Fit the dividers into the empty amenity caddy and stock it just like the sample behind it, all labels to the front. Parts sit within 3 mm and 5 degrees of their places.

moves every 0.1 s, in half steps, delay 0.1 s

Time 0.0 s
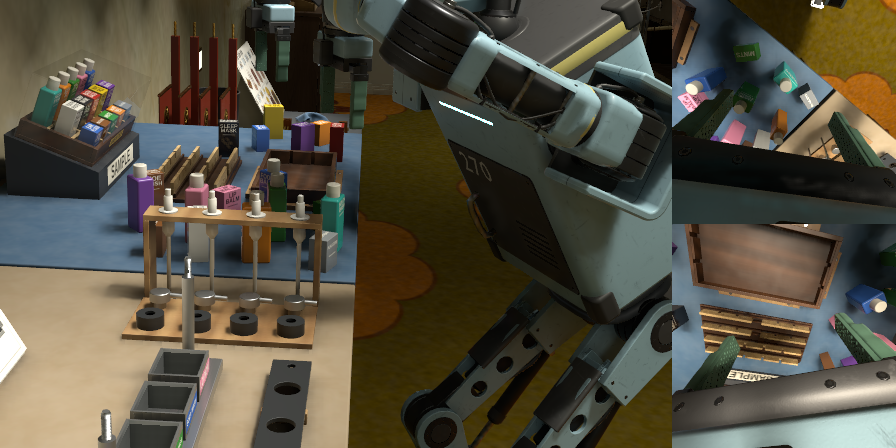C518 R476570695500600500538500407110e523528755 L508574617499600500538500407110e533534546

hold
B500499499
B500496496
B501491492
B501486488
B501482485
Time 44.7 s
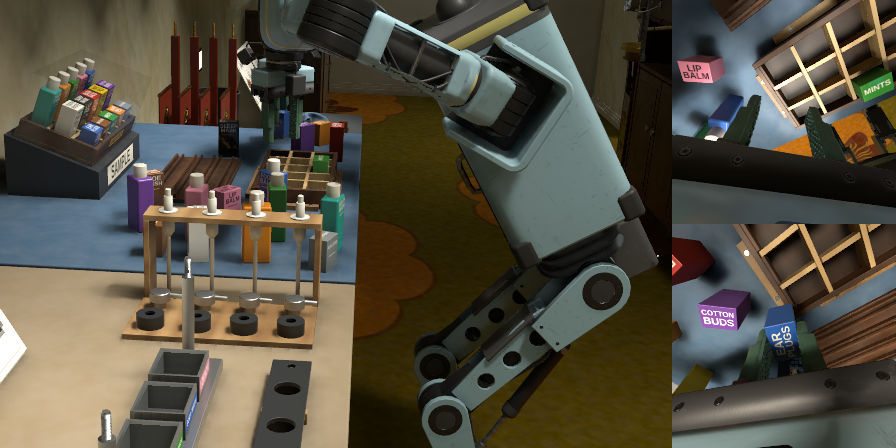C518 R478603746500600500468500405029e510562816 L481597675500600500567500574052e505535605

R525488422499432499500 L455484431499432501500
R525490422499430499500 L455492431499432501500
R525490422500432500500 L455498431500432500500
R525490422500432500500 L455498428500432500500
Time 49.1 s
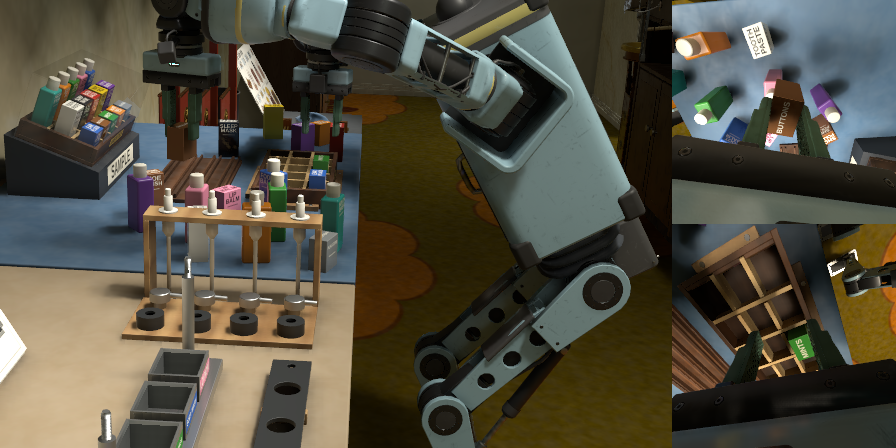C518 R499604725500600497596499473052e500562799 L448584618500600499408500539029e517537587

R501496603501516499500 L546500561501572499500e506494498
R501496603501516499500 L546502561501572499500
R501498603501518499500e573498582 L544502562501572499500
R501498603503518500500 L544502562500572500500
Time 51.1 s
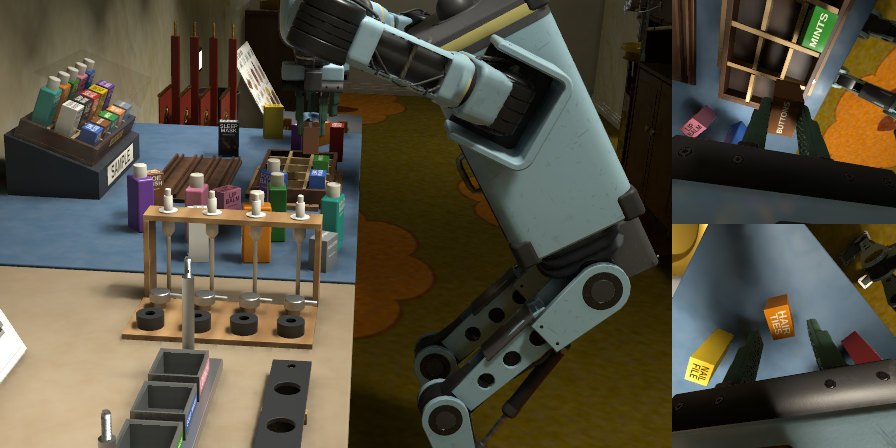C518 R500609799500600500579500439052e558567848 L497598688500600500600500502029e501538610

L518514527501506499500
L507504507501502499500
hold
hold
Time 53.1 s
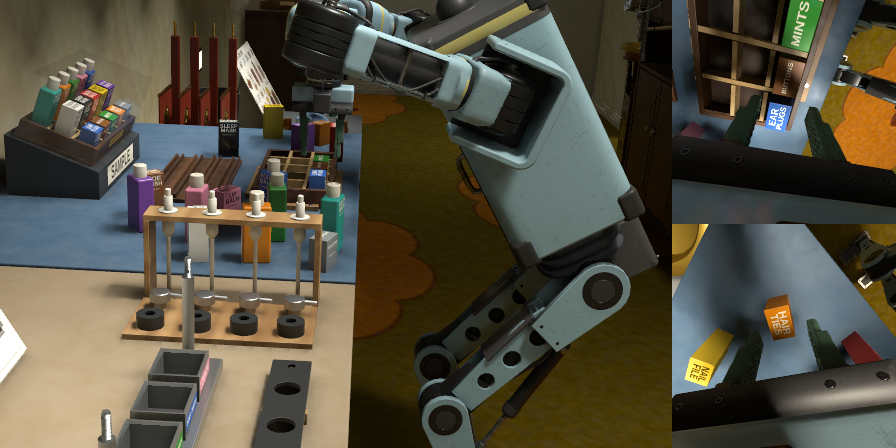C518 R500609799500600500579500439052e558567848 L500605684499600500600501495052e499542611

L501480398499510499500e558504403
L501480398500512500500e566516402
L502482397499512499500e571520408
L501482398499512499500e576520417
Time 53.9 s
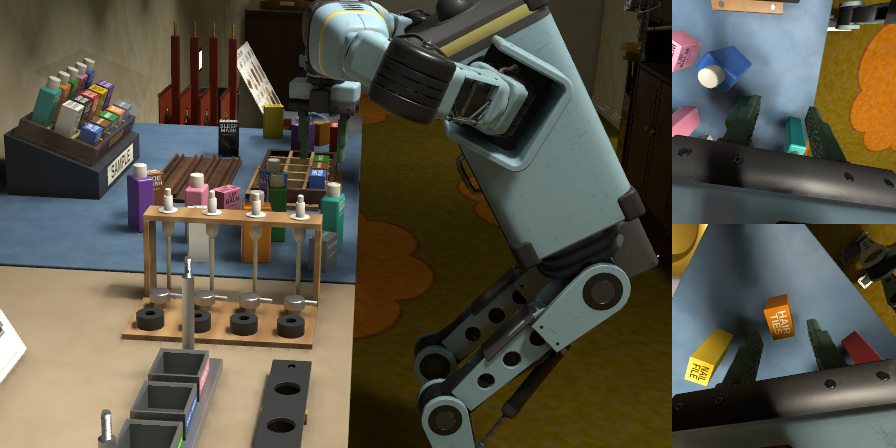C518 R500609799500600500579500439052e558567848 L501597642499600501598501479052e531550571

L501488398497512500500
L499494397499510499500
L499502397499510499500
L499512397500512500500
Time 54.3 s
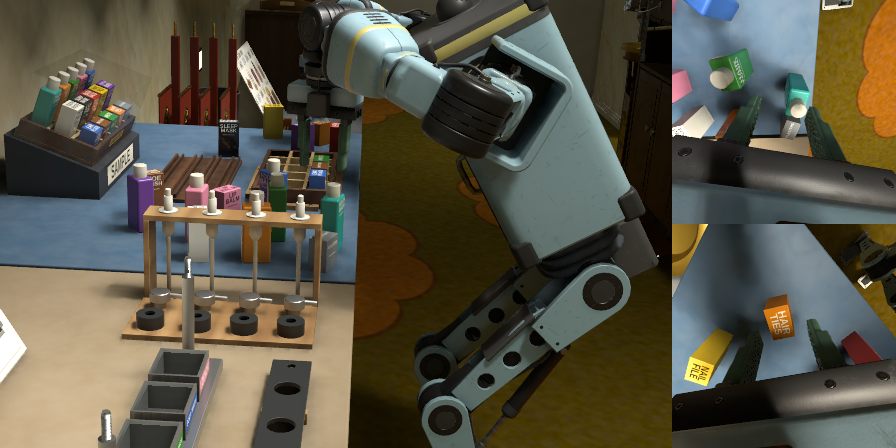C518 R500609799500600500579500439052e558567848 L502594616500600500595500470052e549559561

L498538411500510500500
L499564429499508501500
L499564448
L499550463497502500500
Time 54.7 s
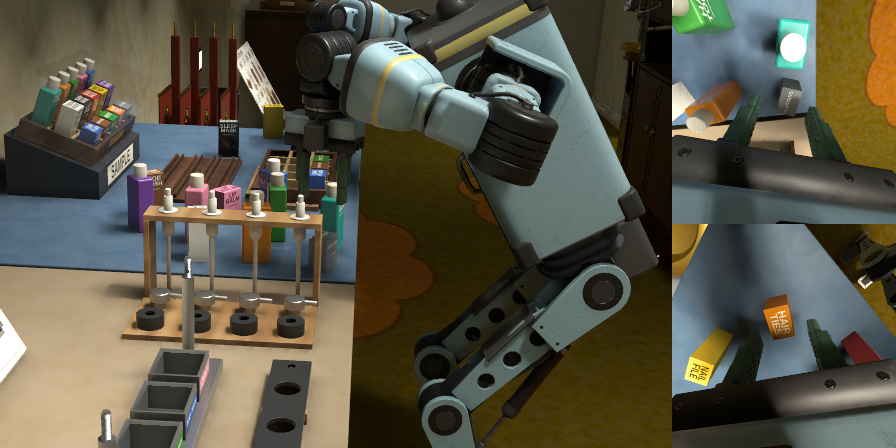C518 R500609799500600500579500439052e558567848 L503604598500600501593501463052e564567558

L500528482
L499508496500500500500
hold
hold
L504522502
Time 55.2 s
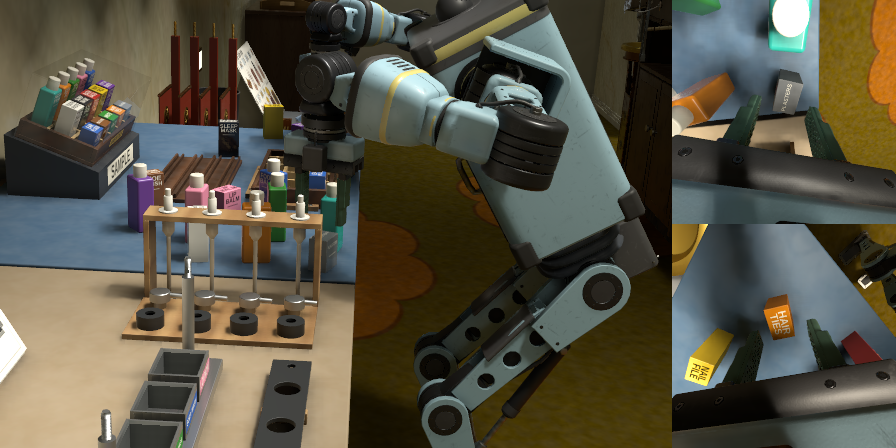C518 R500609799500600500579500439052e558567848 L503609595500600500593500463052e568569557

L507544502
L506550500
L503540500
L500524500
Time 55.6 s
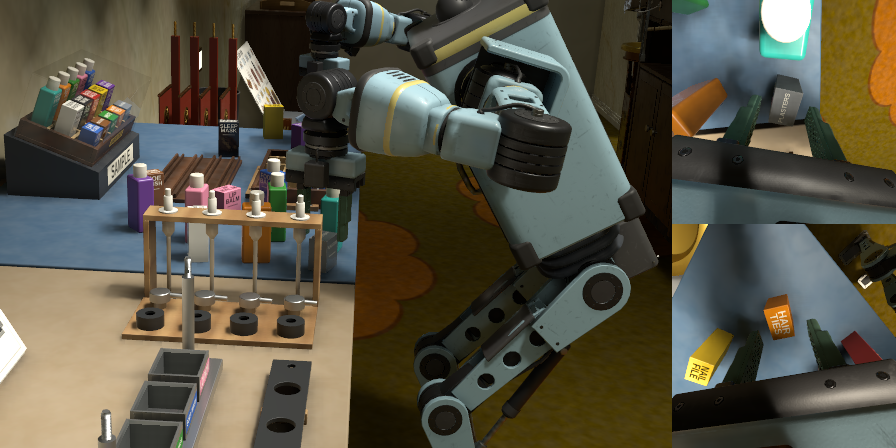C518 R500609799500600500579500439052e558567848 L504617595500600500593500463052e570569557

hold
hold
L500498500500500500471
hold
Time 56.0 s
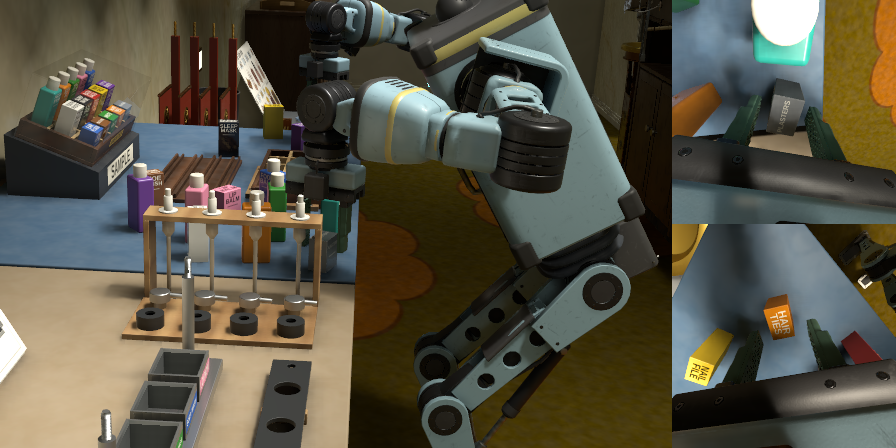C518 R500609799500600500579500439052e558567848 L504620595500600500593500463052e570570557

hold
hold
L500496500
L500478500
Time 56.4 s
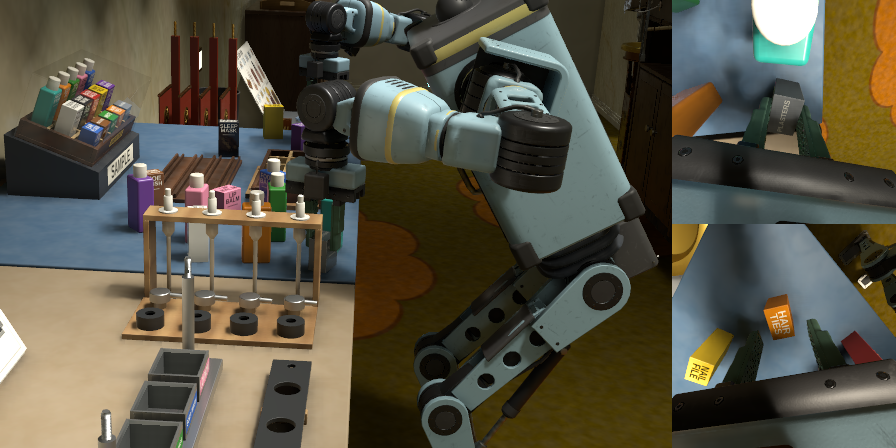C518 R500609799500600500579500439052e558567848 L504620595500600500593500463029e570570557

L500456503
L499432508
L501412513500498500500
L500400518500496500500
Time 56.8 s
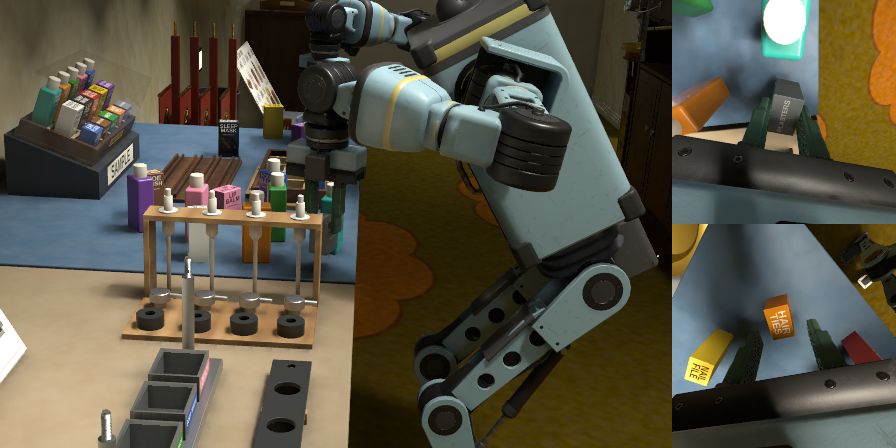C518 R500609799500600500579500439052e558567848 L504613595500600500593500463029e569569557

L500400530500496500500
L500414551500494497500e444466512
L500438572500492497500e438456515
L500468591500492500500e439454519
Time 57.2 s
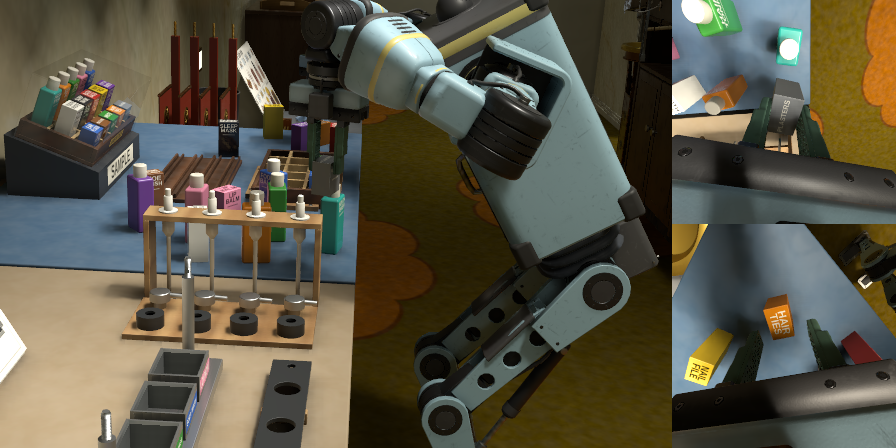C518 R500609799500600500579500439052e558567848 L504589603500600500594500466029e559563559

L501490606500492500500
L500502609500492500500
L499506610501492499500
L502512611501492499500
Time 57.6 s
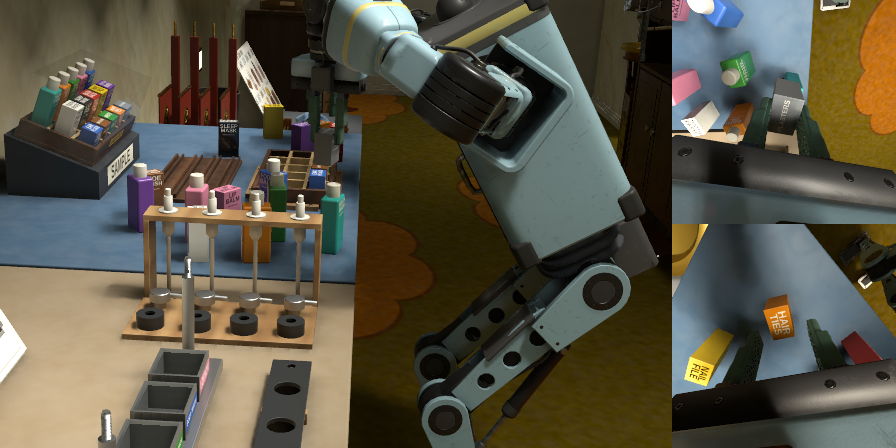C518 R500609799500600500579500439052e558567848 L503585625500600499596500472029e543553564

L502514611503492500500e423454558
L499516610503492500500
L499518610501492501500
L500518612501492501500
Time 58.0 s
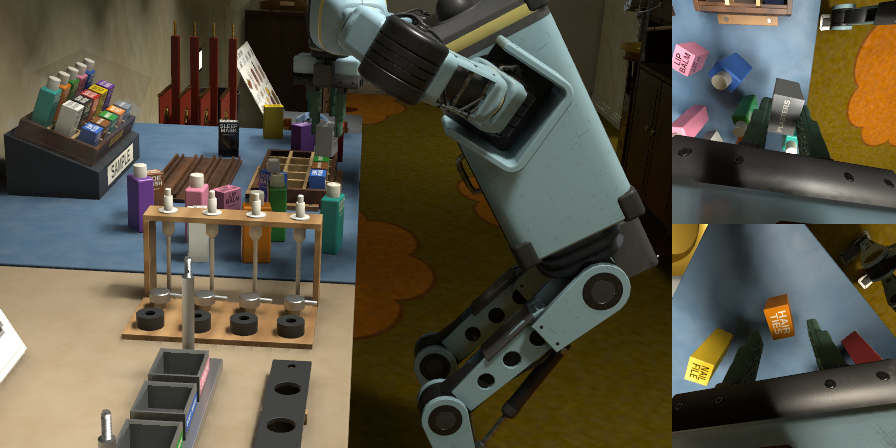C518 R500609799500600500579500439052e558567848 L503588649500600499598500478029e525543577

L500518612503494500500e431468591
L499518610503494500500e439470597
L499516610503492500500e444478603
L499516610503492500500e450486606
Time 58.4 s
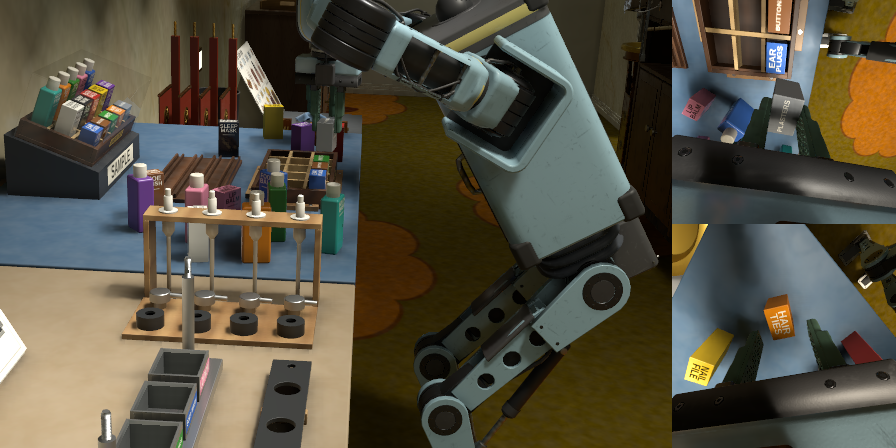C518 R500609799500600500579500439052e558567848 L503591670500600499598500482029e509536597

L499518610500492500500e458486609
L499518610500492500500
L499516610503492500500
L500518612504494502500
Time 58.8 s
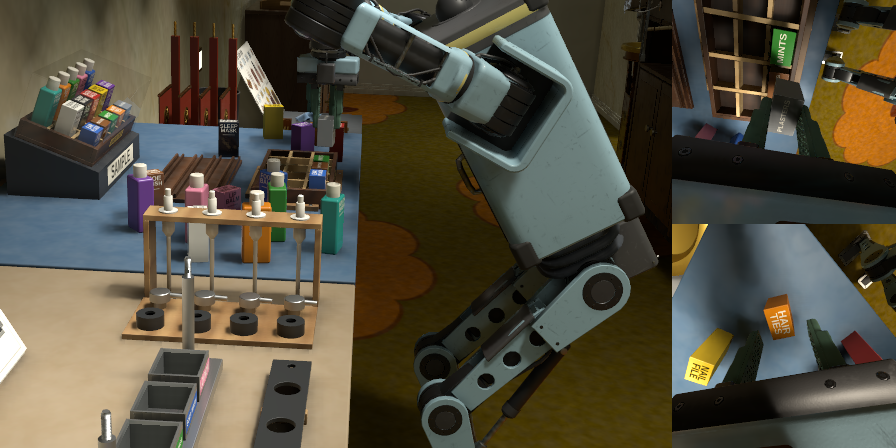C518 R500609799500600500579500439052e558567848 L502595697500600498599500490029e500533622

L497520612501494501500
L498530609503494500500e495512609
L499540602503496500500
L499540584
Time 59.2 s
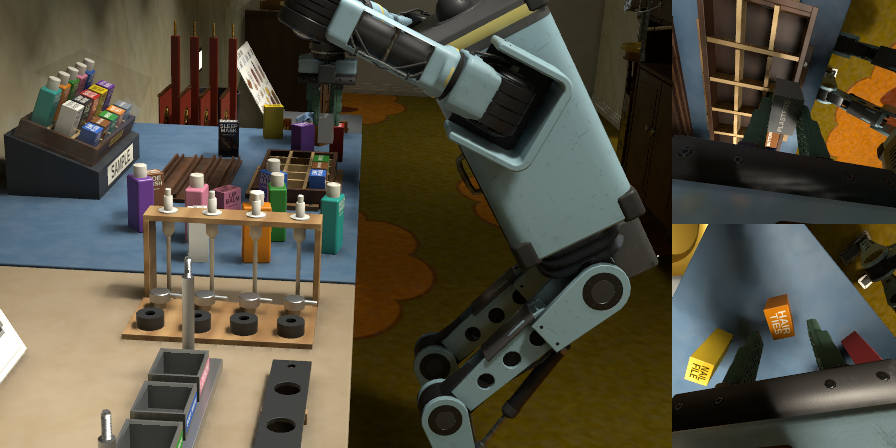C518 R500609799500600500579500439052e558567848 L502598718500600499600500494029e496534646

L498532561503498500500
L497518532
L499506511
hold
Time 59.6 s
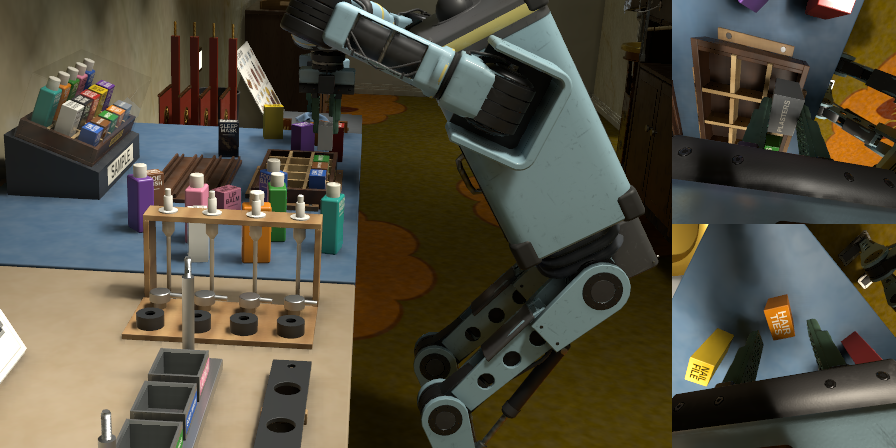C518 R500609799500600500579500439052e558567848 L502606734500600500600500496029e497539659

L500500500
R500502500 L497504500
R497512503 L496518501
R495524507 L497532503
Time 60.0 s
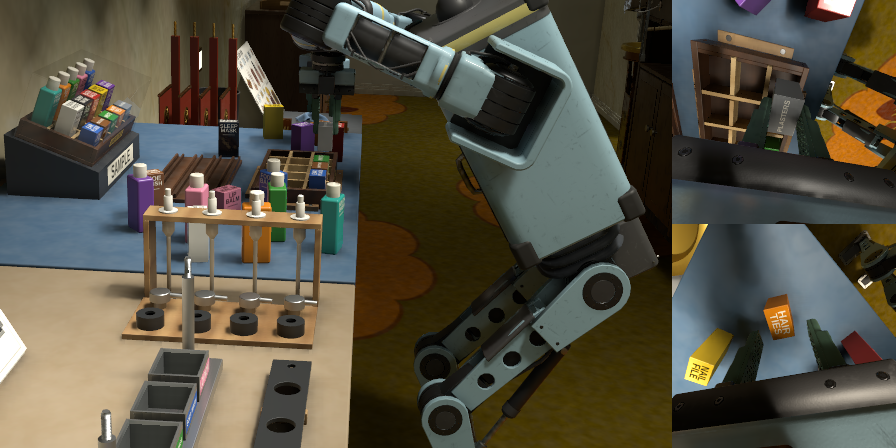C518 R500609799500600500579500439052e558567848 L502607735500600500600500496029e496539659

R497532505500498500500 L500538503500502503500
R500538503 L500538500
R500534500 L500532500500500500500
R500524500500500500471 L500524500500500500511
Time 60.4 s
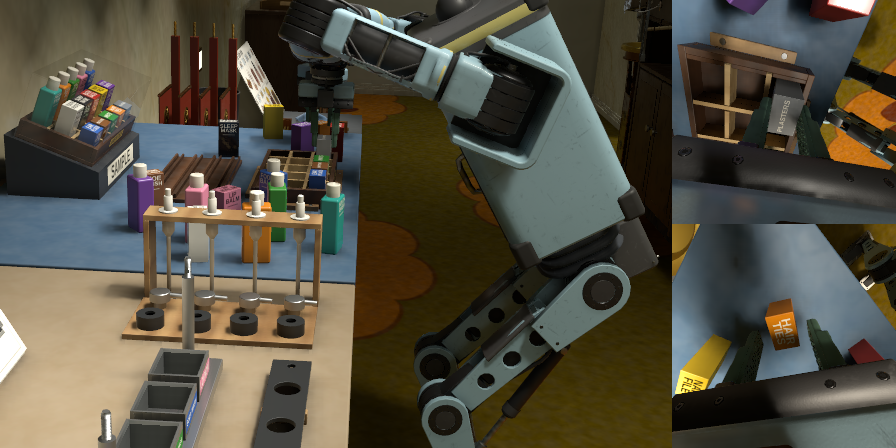C518 R499616800500600500580500440052e558569848 L501614735499600500600501495029e496543661

R500512500 L500514500500500500500
hold
hold
hold
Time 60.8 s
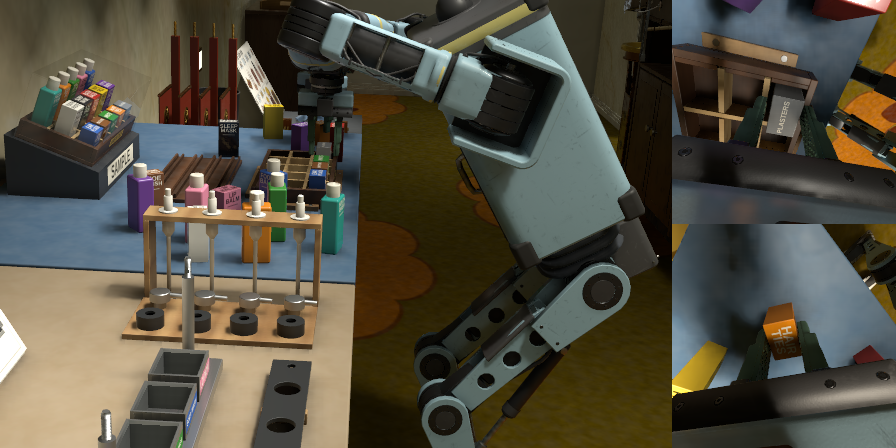C518 R499620800500600500580500440029e559570848 L501618735499600500600501495040e495545661

hold
R500496500 L500494500
R500480500 L500472500
R500458497500498500500 L496450496500498500512
R501442480500482500500 L488446471500492500500
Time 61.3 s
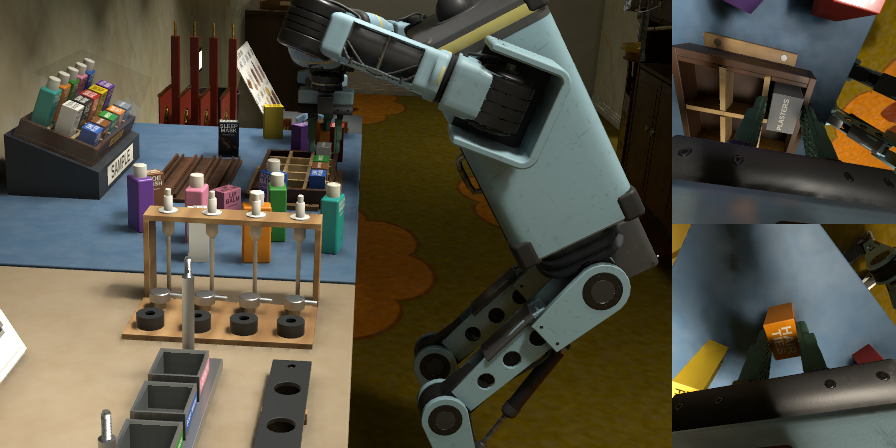C518 R499619800500600500580500440029e559569848 L501616735500600500600500495040e495544661

R501438462500462500500 L479450443500484500500e501464441
R499450453501446499500 L471464422500468500500e501466419
R500466455501436499500 L467478412500450500500e503474412
R501474459500430500500e465488488 L467486412499440499500e505480412
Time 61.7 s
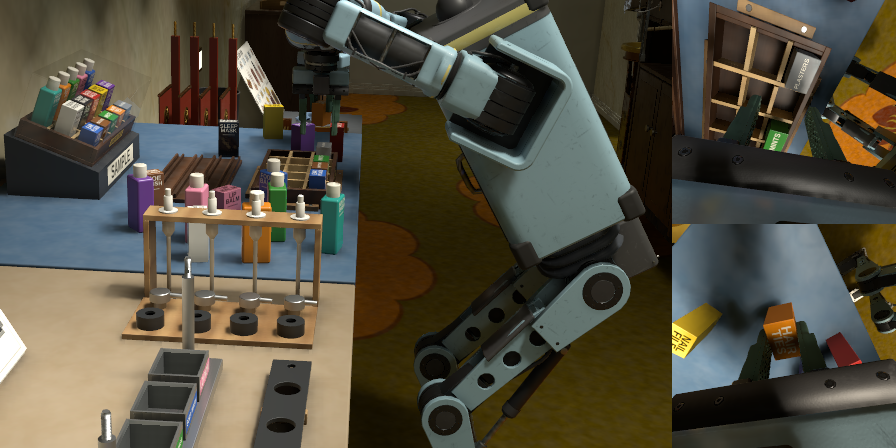C518 R500605793500600500593500463029e552567846 L497604724499600500600501510052e496536648

R501474462500430500500e467486487 L470486415499434499500e511480418
R501474462500432500500e463488485 L468484416500432500500e516480422
R501476459501432499500e461490483 L470484417500432500500e520482423
R501476459501430499500 L470484417499432499500e524482428
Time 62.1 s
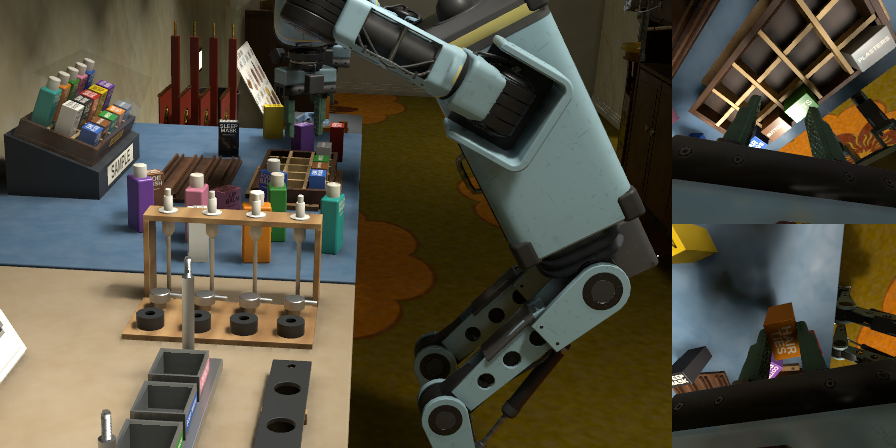C518 R500600785500600500600500509029e544565843 L492602707500600500587500550052e498532629

R501476459500430500500 L470486417497432500500e527484431
R500482457499432499500 L470486417499432501500
R501488456499432499500 L469484420500432500500e524506431
R501494453500432500500 L468484419500432500500e521518433
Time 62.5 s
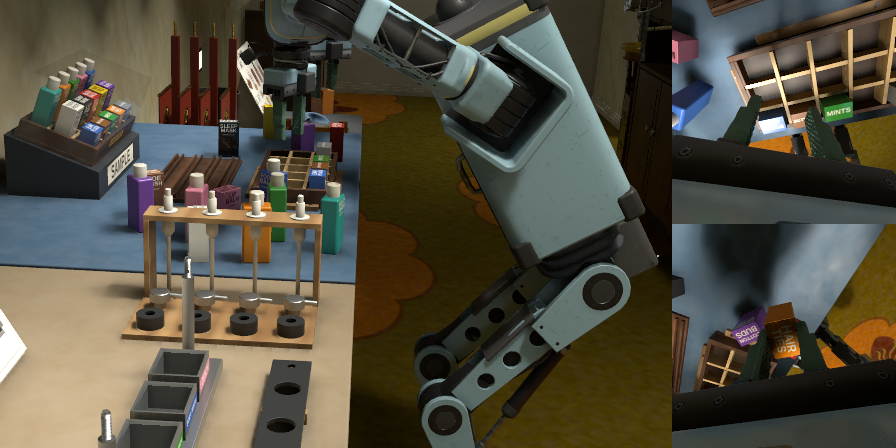C518 R500595775500600500577500564029e535563839 L484598686500600500544500590052e504529613

R501498453500432500500e461488473 L470486417497432500500e525516435
R501500453501430499500e465480472 L470488417497432500500e525522438
R501500453500430500500e464486471 L470490417500432500500e526522442
R500500452500430500500e461498468 L470496417500432500500e530518444
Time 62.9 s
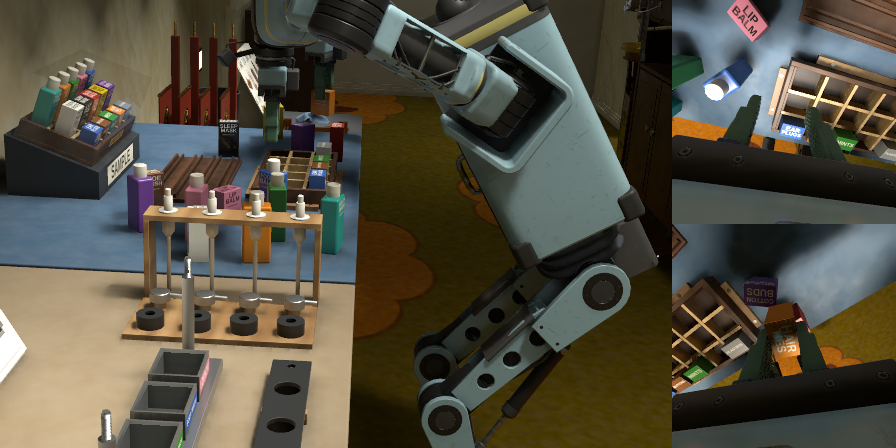C518 R500594765500600500540500591029e527560833 L479595670500600500499500600052e510533599

R501502453500432500500e464490468 L470498417499434501500e526526451
R500502455500432500500e469482468 L468500416497432500500e526528453
R500504455500432500500e468488467 L468500416500432500500e528520459
R501506453499430499500e464500462 L468500416500432500500e529514464
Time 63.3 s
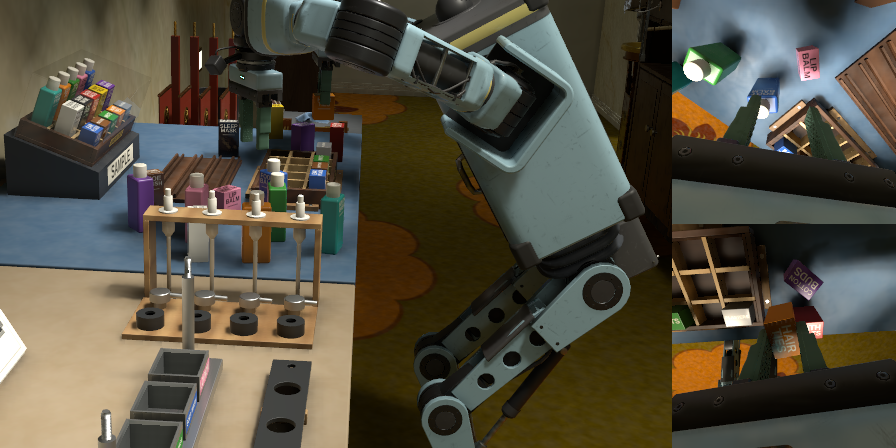C518 R501594754500600500482500598029e519558826 L471594649500600500443500582052e516539587

R501508453500430497500e466506461 L470500417499432501500e527508471
R500508455500432500500 L470500417499432501500e523512474
R500510455500432500500 L470500417500434500500e516526475
R501510453500430500500 L468500416500434500500
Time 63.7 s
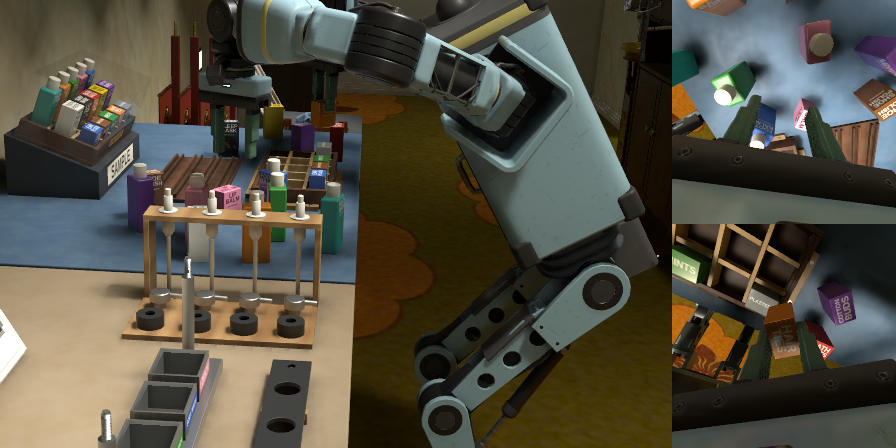C518 R501596743500600500434500575029e511558817 L465594630500600500409500542052e522542580

R500510452500430500500 L467502414500434500500
R502510448500432500500 L467514412499442499500
R501512443500434500500 L470528415497454500500
R501514441500450500500 L476538433499474501500
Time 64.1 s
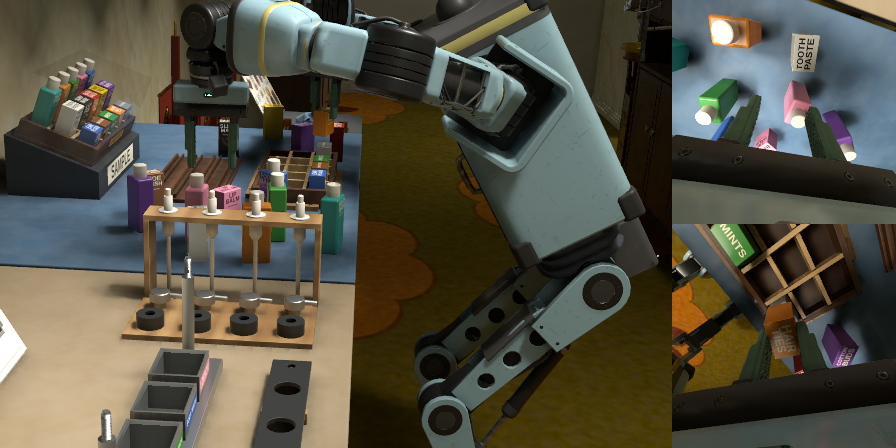C518 R501598732500600500405500531029e504561806 L458595611501600501400501494052e525546576

R500512446500470500500e478500450 L483536456500488500500
R502506469 L491522478
R501502492 L498506494499500501500
hold
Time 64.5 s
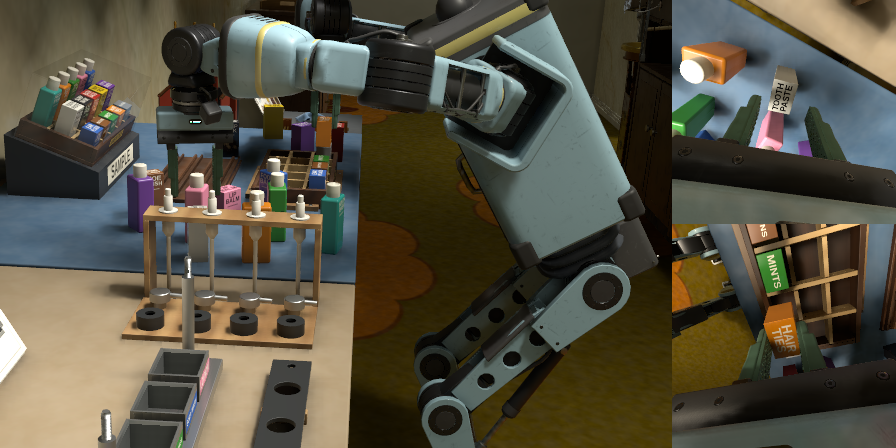C518 R501600721500600500400500505029e499562796 L454602600501600500402501481052e526550574

R501500501500500500500
R500504500 L500502500
R499524501499498499500 L503514500
R499546501497498497500 L506526500
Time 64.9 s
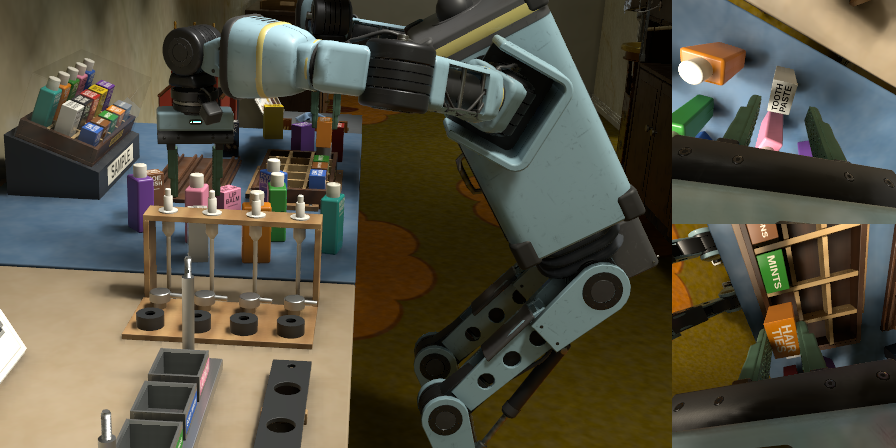C518 R501601722500600500400500505029e499562796 L454602600500600500402500481052e526550574

R499558501 L504538502
R499558501 L500544500501500501500
R500548500 L500538497
R501532499500500500511 L501526499500500500471
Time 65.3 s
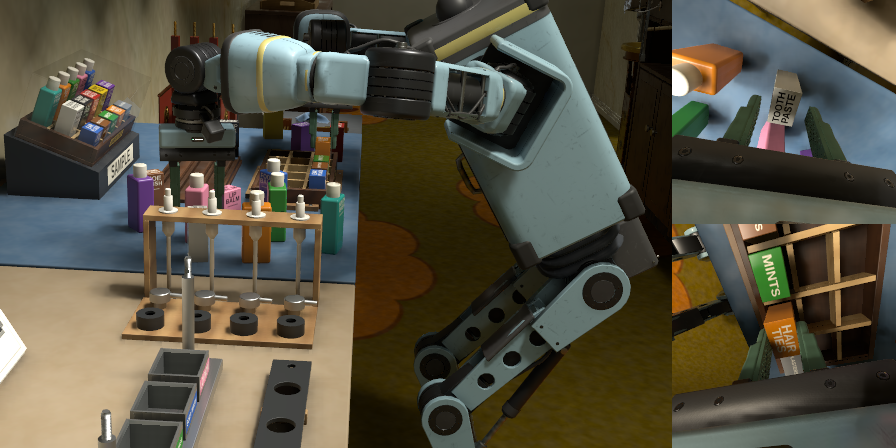C518 R501612722501600499400501505029e500570798 L455610600500600500402500481052e526553573

R500516500 L501514501
R500506500
hold
R500496500 L500496500e501490501
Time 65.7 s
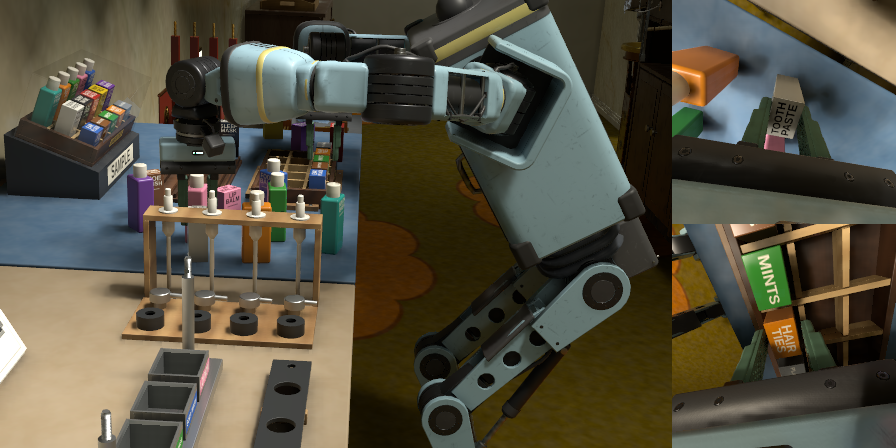C518 R501617722501600499400501505040e500573798 L455614600500600500402500481029e526554573

R500472500 L500478500
R500450503500504500512 L499454501
R503448516500526500500e505462512 L500430500
R505460527500550500500e511468525 L500410500
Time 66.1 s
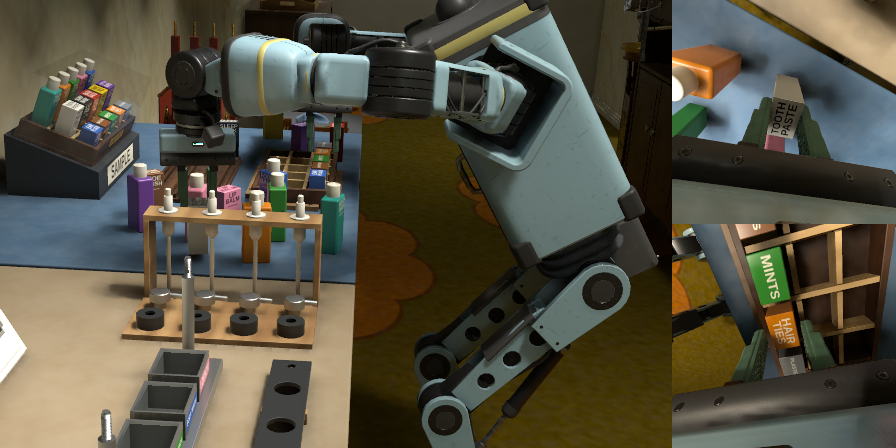C518 R501611722501600499400501506043e500570798 L455609600500600500402500481029e527551573

R507476532500564500500e514480528 L501396504500502500500
R507490532500570500500e515488529 L504396510500510500500
R505496530500572500500e517488531 L515420535499532499500
R507496529500570500500 L525446558499554499500
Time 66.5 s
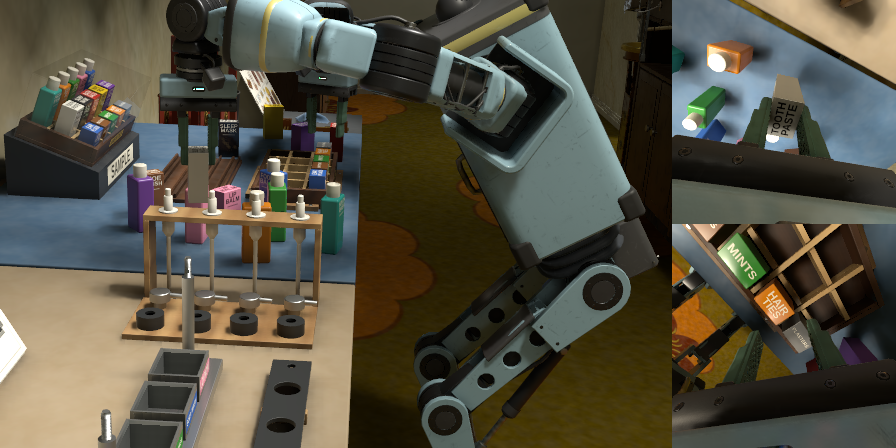C518 R502605728501600499413501549052e503565804 L455588601500600500401500485029e527544575

R505496530500570500500 L529470566500566500500
R505496530500572500500 L526484560500570500500
R507498529501572499500 L525494555501570499500e495492507
R507498529501572499500 L525498558501572499500e494490508
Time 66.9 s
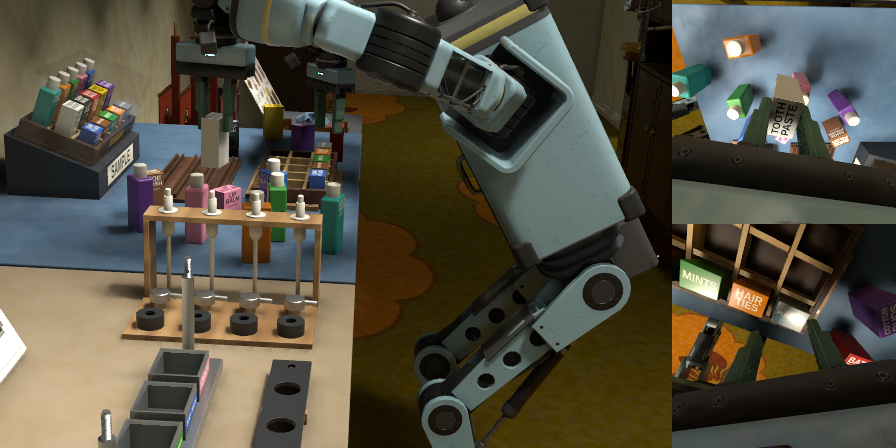C518 R503604734500600499445501583052e506563811 L460580613499600500403499525029e526541577

R505496530500572500500 L525500558500572500500
R505496530500570500500 L525502558500572500500
R505496530500570500500e524486527 L525502558501572499500
R507496529500572500500 L526500557501570499500
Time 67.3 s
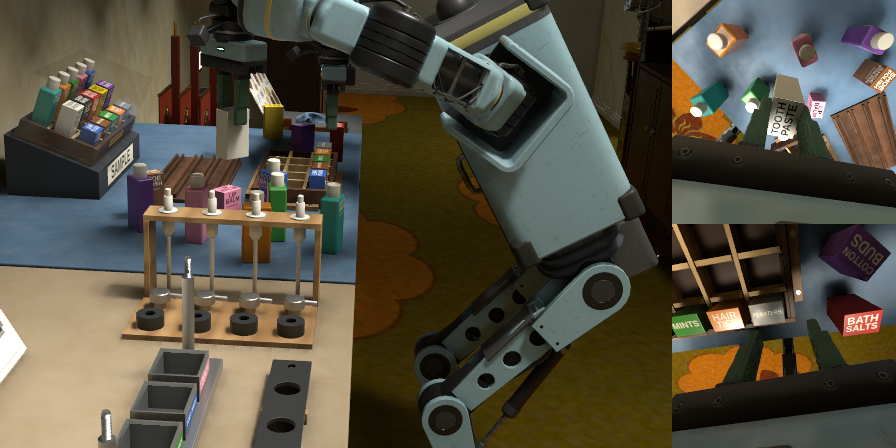C518 R505604741501600499497501600052e511562817 L465579625500600500430500572029e524540579

R507498529500572500500 L526500557500570500500e485494516
R505498530501570501500 L525500558500572500500e485490519
R505498530501570501500 L525500558501572499500e482492522
R505500530500572500500 L525500558501572499500e479498521
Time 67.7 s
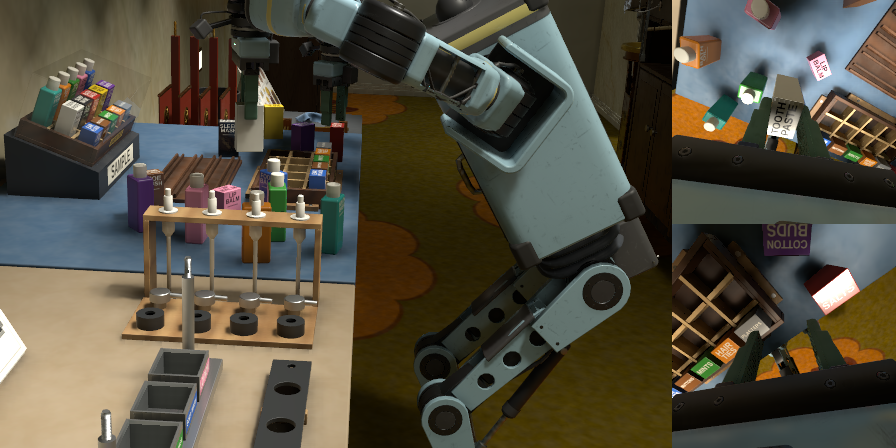C518 R506603748500600499555501584052e517559824 L471579640500600500485500599029e520539583

R507500529500572500500 L525500558500570500500e479494524
R507500529500570500500 L525500555500570500500
R505500530500570500500 L526500557500572500500
R507500532500568500500 L523504557501570499500
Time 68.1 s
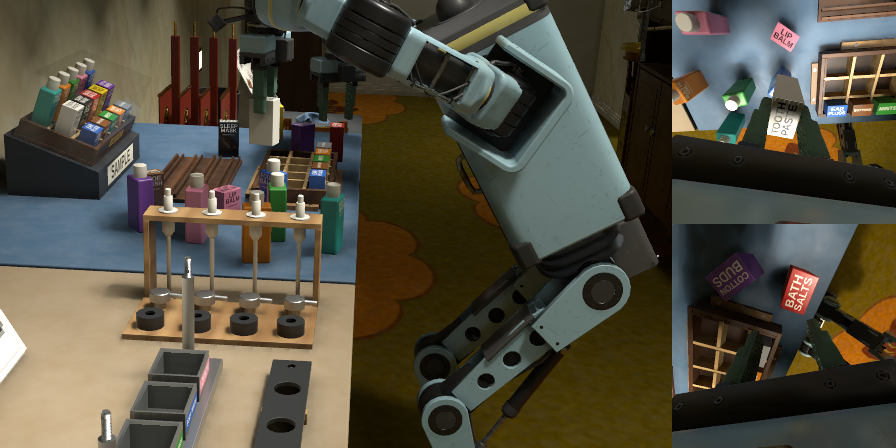C518 R507603754500600500587500548052e523558829 L476579651500600500533501594029e515538588

R506498537500560500500 L522512555501572499500
R508498539500546500500 L522522550500572500500e477504528
R505500527500526500500 L520536544500572500500
L519546539501570499500
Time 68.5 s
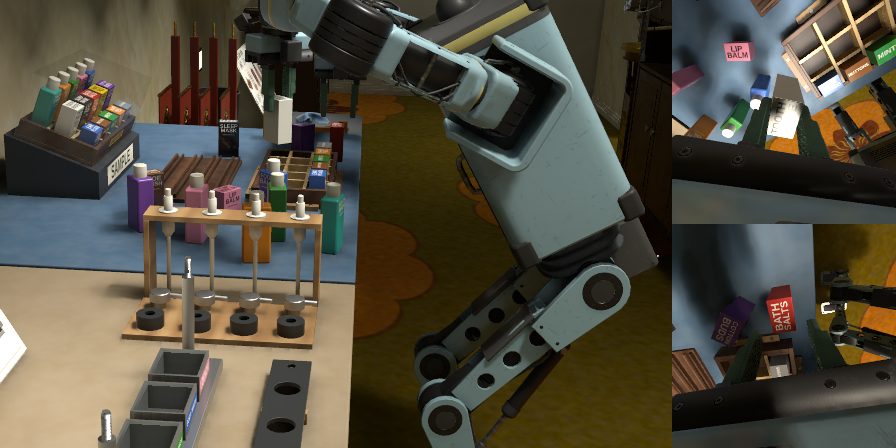C518 R509603763500600500600500499052e531559835 L482582665500600500582501558029e510539595

L517556541501570499500
L517560541500566500500
L519558542500548500500e476522530
L516546536500524500500
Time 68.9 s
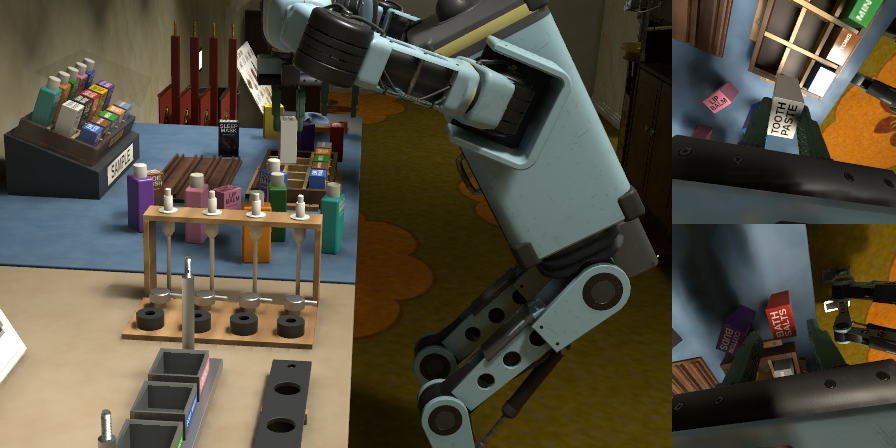C518 R509603764500600500600500495052e532559836 L485592673500600500599500514029e503545600

L509526519501510499500
L502510506
hold
hold
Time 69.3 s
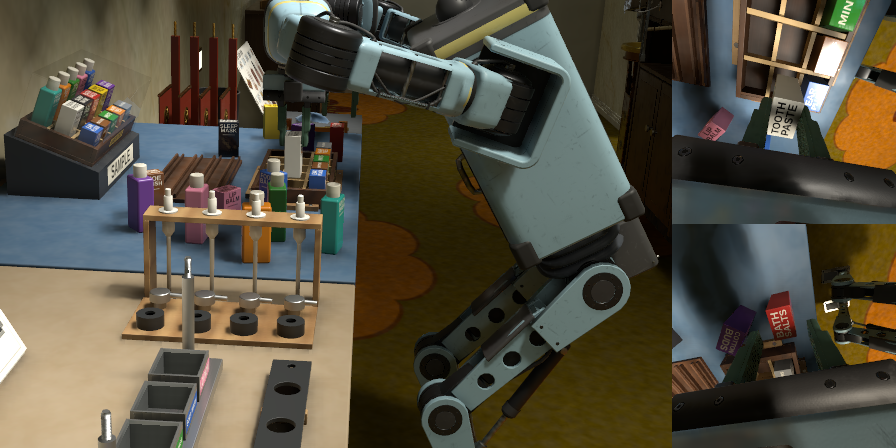C518 R509603764500600500600500496052e532559836 L488600679500600500600500496029e501547604

R499512501 L501516499500498503500
R496526501 L503536500501498504500
R497536500e504510502 L503542500
R499540499 L500538500
